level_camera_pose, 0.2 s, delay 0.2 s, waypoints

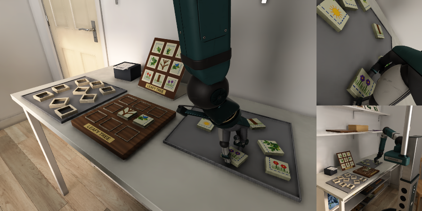R 210 329 322, 17 96 -22, 79 0 61, 30, tips 14 15 124, 15 76 125, 6 44 68. Camera 351, 1 50 87, 100 -2 0
R552582330517596478579500561030t500500500i500500500m500500500

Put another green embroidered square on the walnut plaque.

R550577331517596478579500561015t501505500i501495500
